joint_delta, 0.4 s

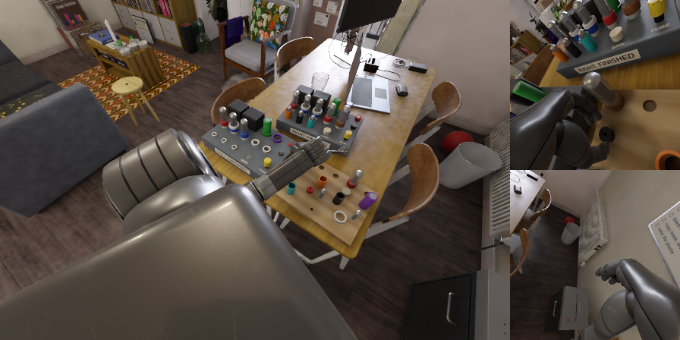R joints 114 38 -75 77 -102 94 -143, 554 -229 1335, 0 0 -100, 100 0 0, 96, tips 15 -12 123, 21 106 124, 4 106 125, -13 107 122, -28 104 102. L joints 11 13 0 94 -19 -85 58, 454 379 803, 0 0 -100, -51 -86 0, 36, tips 15 -21 124, 24 -72 126, 7 -73 125, -10 -40 66, -22 -39 60. Torso joints 370. Base. Head 58 54. Camera 32 61 1452, 31 49 -81, 85 -53 0

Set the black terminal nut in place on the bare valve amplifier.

L493497499478496527511501t500500500i500500500m500500500r500500500l500500500 B500500500
